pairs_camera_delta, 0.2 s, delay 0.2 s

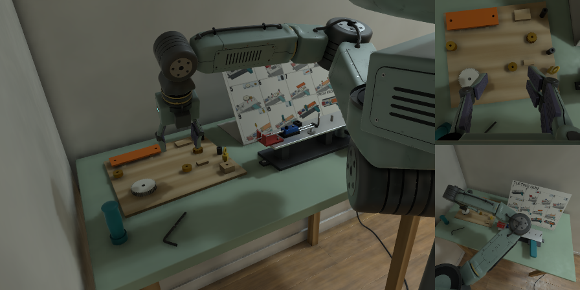R -92 -8 775, -6 62 78, 94 -23 26, 69. Base. Camera 457, -9 -88 -46

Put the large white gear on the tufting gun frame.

position x=-55 y=+29 z=-6 rotation rx=+1.1 ry=-30.0 rz=-11.8 | base forward=+0 left=+0 turn_left=+0.0
